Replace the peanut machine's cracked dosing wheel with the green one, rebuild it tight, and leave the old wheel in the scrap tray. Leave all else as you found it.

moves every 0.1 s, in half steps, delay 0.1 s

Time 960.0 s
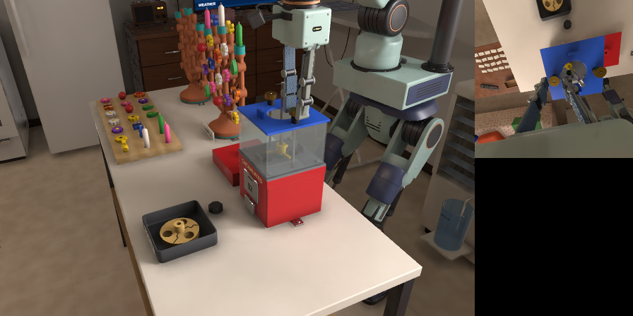C531 R528576429500600500448500586024e557491511

hold
hold
hold
hold
R500500500500530500500
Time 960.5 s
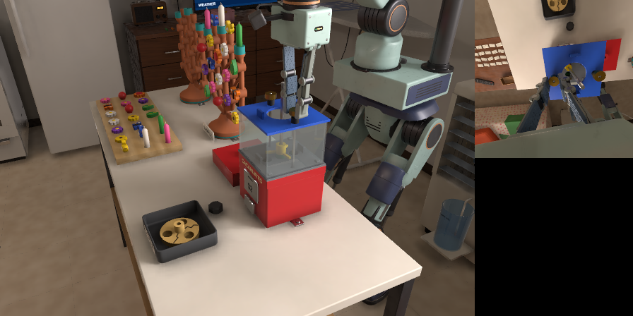C531 R528576429500600500445500584022e556491511

R500500500500562500500
R500500500498584500500
R500500498498600498500
R500500498500606498500
R502500498500610498500
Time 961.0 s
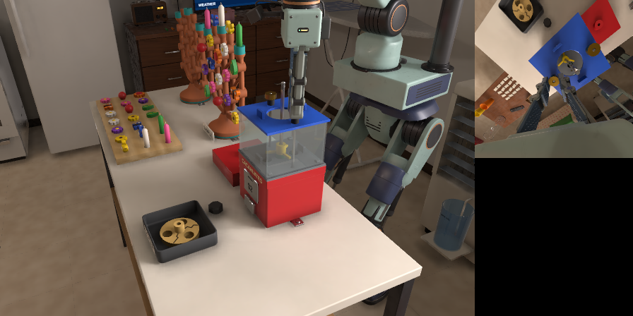C531 R528576429500600500522500597023e561489509

R502500498498610500500
R502500498500608500500
R502500498500606500500
R500500498498608500500
R500500498498610498500
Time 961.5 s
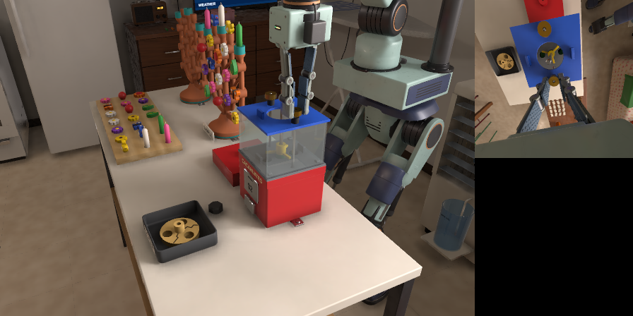C531 R528576429500600500595500531022e567488506

R500500498498610498500
R500500498500608498500
R500500496500608498500
R500500496498608498500
R500500498498610500500
